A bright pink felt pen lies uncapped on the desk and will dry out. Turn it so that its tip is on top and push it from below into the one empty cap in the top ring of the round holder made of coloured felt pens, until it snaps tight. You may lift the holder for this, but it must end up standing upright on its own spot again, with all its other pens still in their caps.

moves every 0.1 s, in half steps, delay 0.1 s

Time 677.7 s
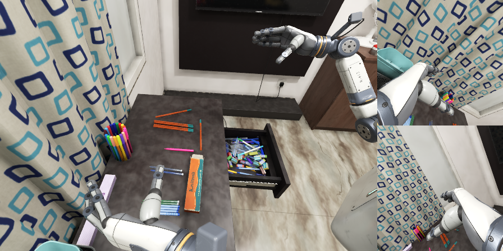C545 R566559396410527465458469585096t515488623i521606624m504606625r487607622l472604602e650599351 L477578294470513594595499530096t515512623i521394624m504394625r487393622l472396602e560599212

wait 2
R497498498496500502500
R492494497491498506500
R486490496485496512500e496502500
R481488493479496518500e497504498
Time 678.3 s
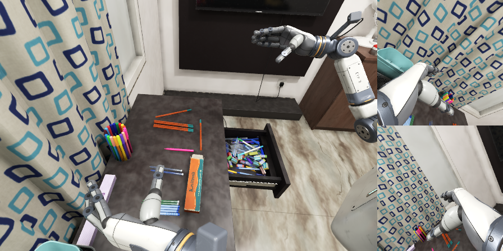C545 R565557395410522463458471586096t515488623i521606624m504606625r487607622l472604602e649599351 L477578293470513594595499531096t515512623i521394624m504394625r487393622l472396602e560599212

R478486491473496521500e493506496
R475482491466494524500e489508495
R472478492460492529500e486506496
R470476491454490532500e484508495
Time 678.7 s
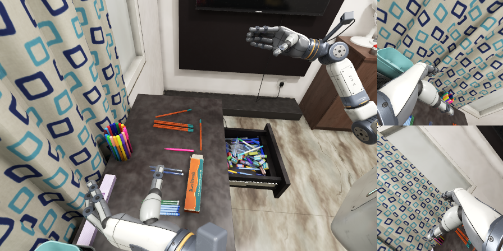C545 R560553393410498457458484589096t515488623i521606624m504606625r487607622l472604602e647600351 L477578293470513594595499531096t515512623i521394624m504394625r487393622l472396602e560599212

R471476494447488535500e483510494
R471478498439486537500e480510494
R469482504431484539500e478510493
R469486509424482542500e476510492
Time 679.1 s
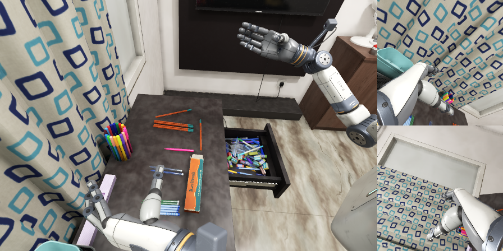C545 R554546393420456458450509586096t515488623i521606624m504606625r487607622l472604602e644602350 L477578293470513594595499531096t515512623i521394624m504394625r487393622l472396602e560599212

R467494515417482542500e474510493
R467504522411480544500e471508494
R464514527407478543500
R458530530402476543500
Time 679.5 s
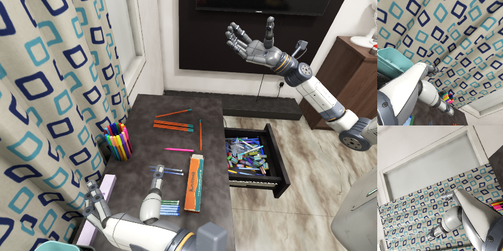C545 R548544398447416491430538560096t515488623i521606624m504606625r487607622l472604602e638605348 L477578293470513594595499531096t515512623i521394624m504394625r487393622l472396602e560599212

R452542531400474543500
R445552527398474542500
R439564523395474540500e464494513
R432574514396476539500e462490516
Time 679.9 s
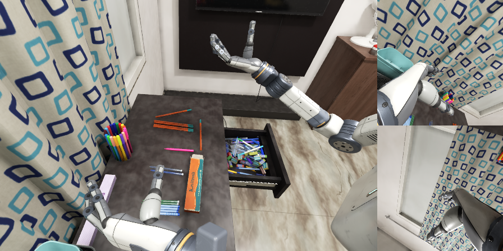C545 R537554406472418550409539512096t515488623i521606624m504606625r487607622l472604602e628606347 L477578294470513594595499531096t515512623i521394624m504394625r487393622l472396602e560599212

R427580504397480537500e457488516
R424584490396482534500e453486515
R422586477396486534500e452482517
R424586467398490531500e450478516
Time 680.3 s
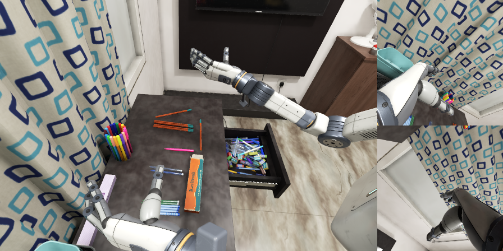C545 R521574408477470593403507478096t515488623i521606624m504606625r487607622l472604602e619604349 L477578293470513594595499531096t515512623i521394624m504394625r487393622l472396602e560599212

R429580458403496527500e450476516
R433576449407502524500e450472516
R442568442411506522500e450470516
R448558439414512521500e451466514
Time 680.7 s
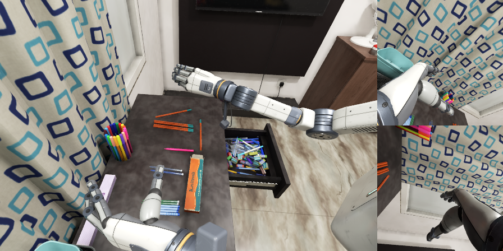C545 R506594398476533591405473485096t515488623i521606624m504606625r487607622l472604602e607599352 L477578293470513594595499531096t515512623i521394624m504394625r487393622l472396602e560599212

R455546439420518518500e450464511
R461536442426522517500e451462510
R467526447431526516500e455460507
R474516451437530515500e456460506
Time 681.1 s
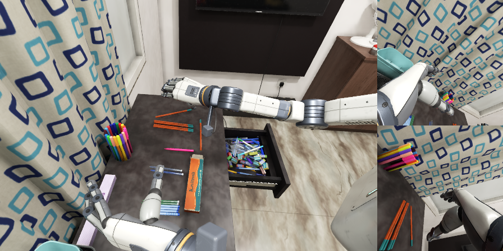C545 R497605384480576561410461519096t515488623i521606624m504606625r487607622l472604602e596591355 L477578293470513594595499531096t515512623i521394624m504394625r487393622l472396602e560599212

R478508456442534513500e459458505
R480502460448538512500e460456503
R485496464452540513500e461454502
R489492469458540511500e467456500
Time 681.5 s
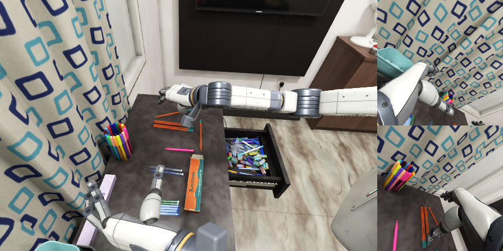C545 R493607373484594530424469557096t515488623i521606624m504606625r487607622l472604602e587582355 L477578293470513594595499531096t515512623i521394624m504394625r487393622l472396602e560599212

R492488476463540510500e471458498
R494486480468542510500e472458496
R498484485473542509500e474460496
R500484488478540510500e477462495
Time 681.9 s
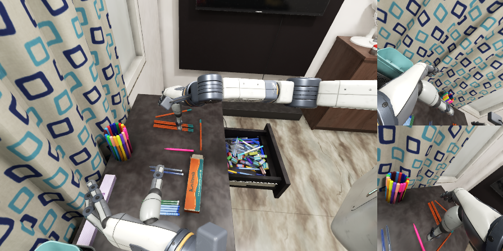C545 R491605367482598509448483584096t515488623i521606624m504606625r487607622l472604602e580573355 L477578294470513594595499531096t515512623i521394624m504394625r487393622l472396602e560599212

R501482491480538509500e480464494
R501482494483538508500e481466493
R503482495486536508500e484470492
R505482496489532507500e485472493
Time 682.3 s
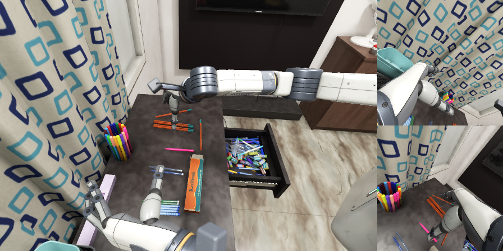C545 R491601365477597501476493597096t515488623i521606624m504606625r487607622l472604602e576565354 L477578293470513594595499531096t515512623i521394624m504394625r487393622l472396602e560599212

R506484499492528505500e490474494
R504486500494526506500e490478494
R504486500495522504500e493484493
R504488500496518502500e496484495
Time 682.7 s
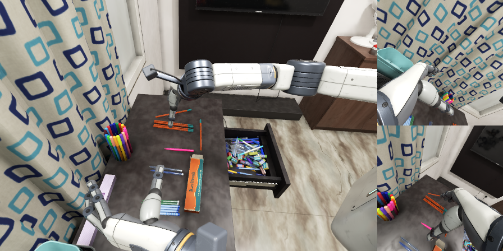C545 R492598365473596501497498600096t515488623i521606624m504606625r487607622l472604602e573560352 L477578293470513594595499531096t515512623i521394624m504394625r487393622l472396602e560599212

R503492499498514503500e495486497
R503494499499510502500
R503496499499504502500
hold
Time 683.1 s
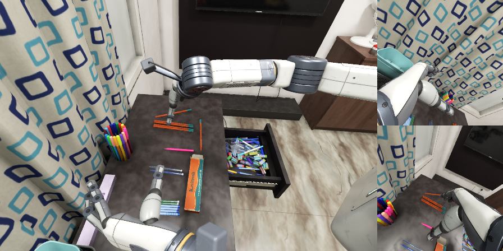C545 R493596364471596502507500600096t515488623i521606624m504606625r487607622l472604602e572557351 L477578293470513594595499531096t515512623i521394624m504394625r487393622l472396602e560599212

hold
hold
R499504502 L500504500
R499516502e499512497 L500514500e500514500
R498532499e498530499 L500530500e500532500
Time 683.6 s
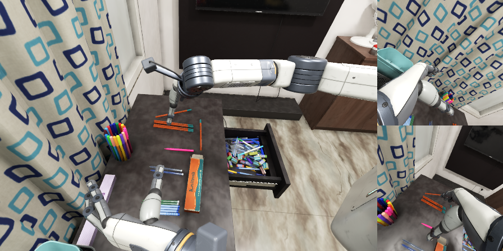C545 R493596365471596502506500600096t515488623i521606624m504606625r487607622l472604602e572557352 L477579294470513594595499530096t515512623i521394624m504394625r487393622l472396602e560599212

R499544497e498542499 L500546500e502542501
R500552500e499548497 L500552500e506544501
R500548500e501544498 L500548500e504542500
R500542500e500542500 L500542500e500542500
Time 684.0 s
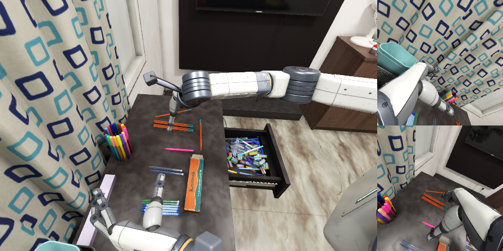C545 R493606365471596502506500600096t515488623i521606624m504606625r487607622l472604602e572565352 L477588294470513594595499531096t515512623i521394624m504394625r487393622l472396602e561607212

R500540500e500540500 L500542500e500542500
R502540501e500540500 L500542500e500542500
R500534500e498538499 L500534500e496540500
R500516500e498524499 L500516500e492530497
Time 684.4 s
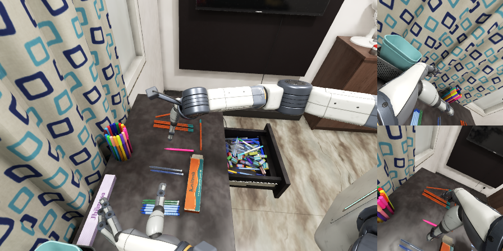C545 R493615365471596502506500600096t515488623i521606624m504606625r487607622l472604602e572575352 L477597294470513594595499531096t515512623i521394624m504394625r487393622l472396602e561616212

R500504500 Le494512499
L500500500
hold
hold
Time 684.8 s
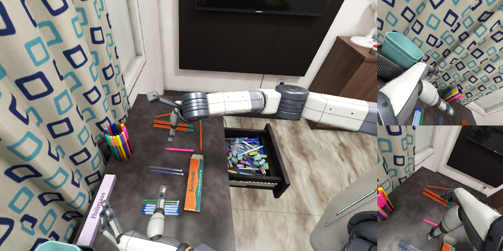C545 R493617365471596502506500600096t515488623i521606624m504606625r487607622l472604602e572578352 L477599294470513594595499530096t515512623i521394624m504394625r487393622l472396602e560620212

hold
Rm500497500
Ri498500500m500480498r500487501l500497502
Ri496500500m500453483r500460494l502476507
Ri495500500m502444459r502439468l506444494
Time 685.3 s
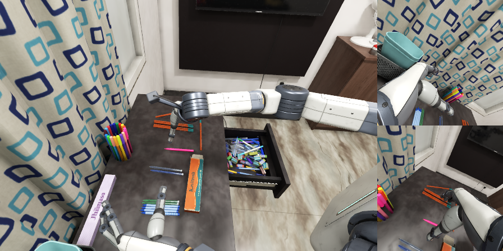C545 R493617365471596502506500600096t515488623i521606624m504601625r488604622l472604602e572578352 L477599294470513594595499530096t515512623i521394624m504394625r487393622l472396602e560619212

Rm502459454r503448451l507438465
Ri498500500m502483466r502474452l505460454
Rr501494473l502489463
Rr500500490l500500487
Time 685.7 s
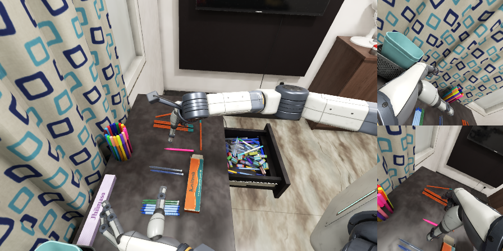C545 R493617365471596502506500600071t515488623i516604624m506544579r490540577l479538576e572578352 L477599294470513594595499531096t515512623i521394624m504394625r487393622l472396602e560619212

Rt500502501i499498501r500500497l500501494
R500506500t500512501i500489501
R500514500i500488501
R500520500500502500500t500513501i500488499e500498500
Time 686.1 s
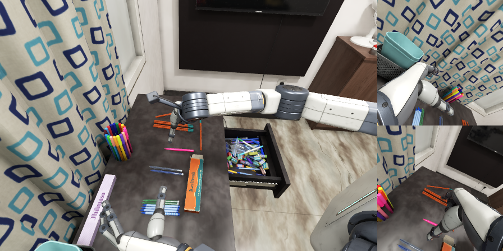C545 R493617365471596502506500600068t515490624i515601625m506543575r490540566l478538560e572578352 L477599293470513594595499531096t515512623i521394624m504394625r487393622l472396602e560619212

R500520500i500488490e499492502
R500518500t500503498i501486483
R500518500t500506493i501489484
R500518500t500510486i501491491e500502500
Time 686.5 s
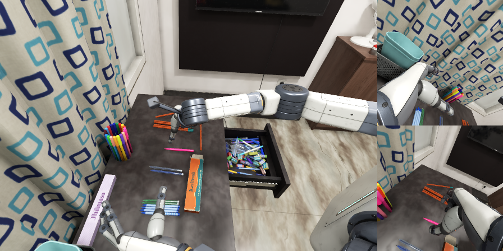C545 R493622364471596502507500600045t515503625i516582617m506543575r490540566l478539559e572578352 L477599293470513594595499531096t515512623i521394624m504394625r487393622l472396602e560620212

R500520500t501511484i501490498e500498500
R501518503t500510487i501489500
R500520500t501510494i501495500
R500520500t501510498i500496500
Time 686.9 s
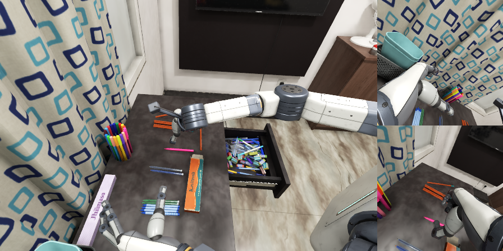C545 R493626365471596502507500600026t516516609i517569608m506543575r490540566l478539559e572578352 L477599294470513594595499530096t515512623i521394624m504394625r487393622l472396602e560619212

R500520500t501506499i500499499
R500518500t500504498i501493497m500500498r500501499l501501499
R500518500t500501500i500498500m500500499r500501500l501500500
R500520500t500502500
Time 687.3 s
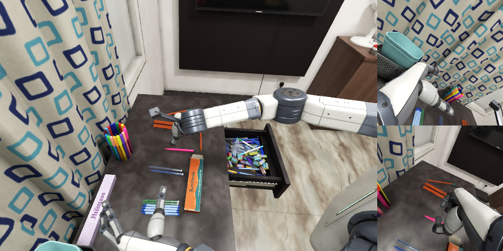C545 R493630365471596502507500600014t517525606i518565607m506543574r490540566l478539559e572581351 L477599294470513594595499531096t515512623i521394624m504394625r487393622l472396602e560619212

R500520500t501503501m500500501r500500501
R500518500t501507498i501494498m500500499r500500499l500500499
R500518500t500499500i500501500m500500499r500499500
R500520500t500501500m500500501l500501500
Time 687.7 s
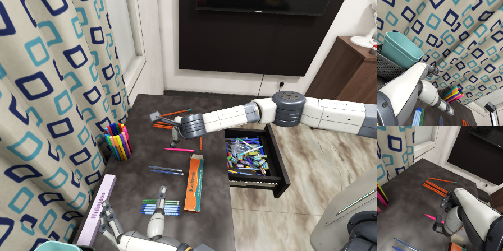C545 R493634365471596502507500600010t518529606i518564607m506543574r490541566l479539559e572583350 L477599294470513594595499531096t515512623i521394624m504394625r487393622l472396602e560619212

R500520500t500499501r500500501l500500501
R501518498
R501518498
R500520500
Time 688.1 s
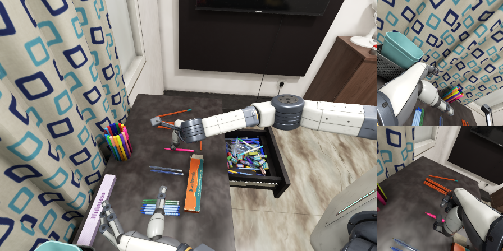C545 R493638365471596502507500600010t518529606i518565608m506543574r490540566l479539560e572585349 L477599294470513594595499531096t515512623i521394624m504394625r487393622l472396602e560619212

R499520502
R500514500
hold
hold
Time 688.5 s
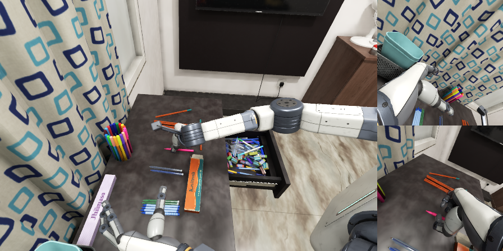C545 R493642365471596502507500600010t518529606i518565608m506543574r490540566l478539560e572587348 L477599294470513594595499531096t515512623i521394624m504394625r487393622l472396602e560619212

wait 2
R498504499
R498510499
R499512497
R499510497
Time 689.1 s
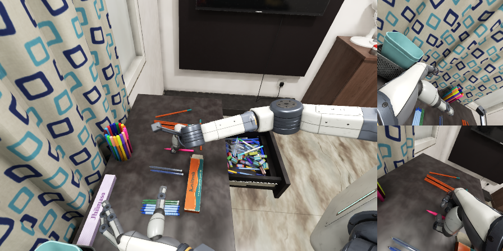C545 R493643364471596502507500600010t518529606i518565608m506543574r490540566l478539560e572587347 L477599294470513594595499531096t515512623i521394624m504394625r487393622l472396602e560619212

R498510499
R498510499
R499510497
R499510497
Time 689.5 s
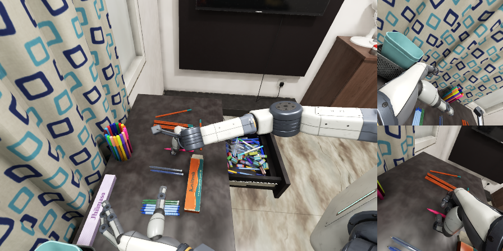C545 R492646364471596502507500600010t518529606i518565608m506543575r490540566l478539560e572588346 L477599294470513594595499531096t515512623i521394624m504394625r487393622l472396602e560619212

R500510500
R500510500500502500500
R500510500
R498510499
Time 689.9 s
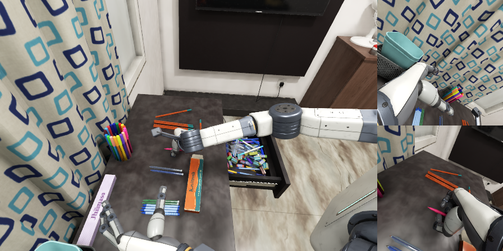C545 R492648364471596502508500600010t518529606i518565608m506543575r490540566l478539560e571589345 L477599294470513594595499531096t515512623i521394624m504394625r487393622l472396602e560619212

R500512500
R501510498
R500510500
R500510500
